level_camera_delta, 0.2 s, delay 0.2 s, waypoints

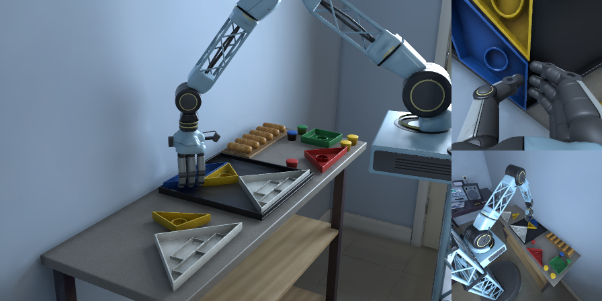R -114 765 1782, -1 100 5, 23 5 -97, 9, tips 0 -18 175, 30 14 178, 0 15 177, -30 15 177. Camera 805, 0 35 94, 100 0 0

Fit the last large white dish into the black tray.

R500499500500500500502t500500501i500502500m500501501r500499501
